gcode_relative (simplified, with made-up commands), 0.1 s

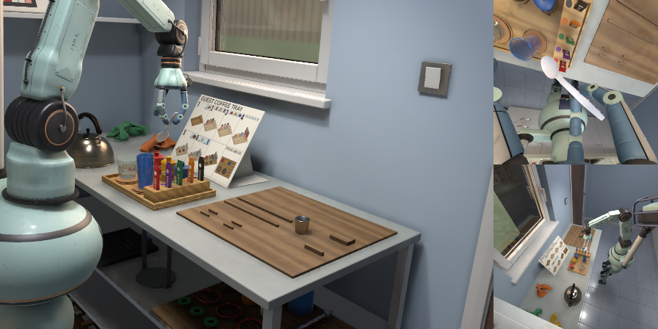R 401 109 272, -10 -14 -99, -16 -97 16, 77, tips 0 -110 128, 13 7 148, -13 7 148. Base. Camera -384 -1124 560, 64 72 -28, 76 -65 5

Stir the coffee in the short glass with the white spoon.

G91 G1 X-4.3 Y23.3 Z0.2 A-4.0 B0.5 C5.1 S75.0
